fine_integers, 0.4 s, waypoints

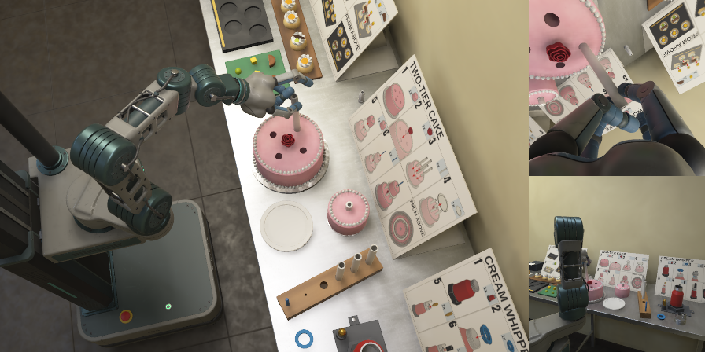R 608 87 1040, 74 6 -67, 65 20 74, 14, tips 0 28 121, 15 0 160, 0 62 157, -16 0 161. Base. Camera 471 -631 2286, 2 40 -92, 97 -21 -7
60754,8706,104042,15135,19019,7455,1445,0,2848,12083,1532,0,16030,0,6193,15749,-1632,0,16074,0,0,0

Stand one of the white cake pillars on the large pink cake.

60976,7285,103776,15682,19094,8312,1417,0,2857,12067,413,0,15507,0,6199,15743,-447,0,15557,-3,0,1
